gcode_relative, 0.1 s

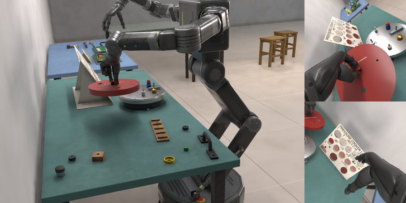R 394 -346 358, 0 0 -100, 94 34 0, 96, tips 15 -12 123, 21 106 124, 4 106 125, -13 107 122, -28 104 102. L 496 173 185, 0 1 -100, -18 98 1, 7, tips 15 -35 124, 24 -56 126, 6 -57 125, -10 -43 56, -22 -42 51. Base. Camera 699 1640 609, -23 -91 -34, -96 26 -5

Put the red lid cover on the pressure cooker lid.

T1 G91 G1 X0.2 Y-0.3 Z-0.2
T2 G91 G1 X-9.1 Y-9.9 Z2.6 A0.0 B0.2 C-6.0 S0.0
